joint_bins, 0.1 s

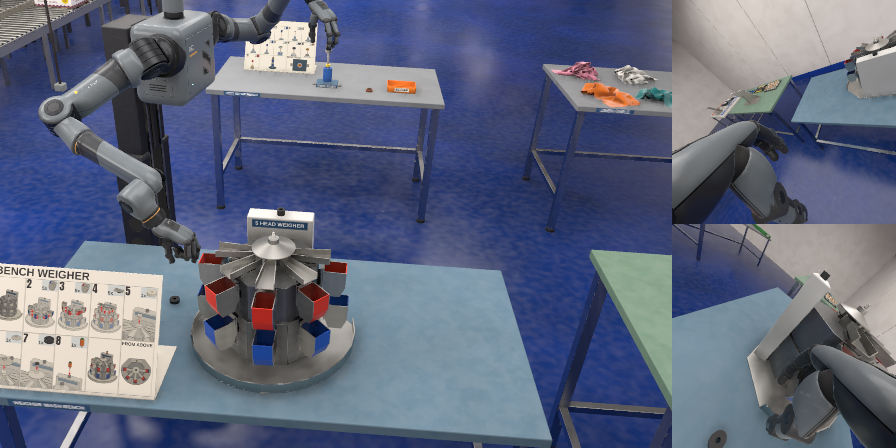R joints -50 47 24 111 79 -41 -35, 273 -549 893, 0 0 -100, 99 14 0, 26, tips 17 17 124, 26 75 125, 6 44 75, -13 40 66. L joints 22 72 16 131 90 -94 17, 469 281 1313, 1 1 -100, -86 51 0, 69, tips 17 -4 124, 27 -89 125, 6 -89 125, -13 -40 67. Torso joints 792. Base. Camera 924 -1870 1865, -15 85 -51, 98 20 5

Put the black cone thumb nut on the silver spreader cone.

131 123 121 120 129 133 118 68 128 128 128 128 128 128 128 128 128 128 128 128 128 128 128 128 128 128 128 184 128 128 128 128 128 128 128 128 128 128 128 128 128 128 128 128
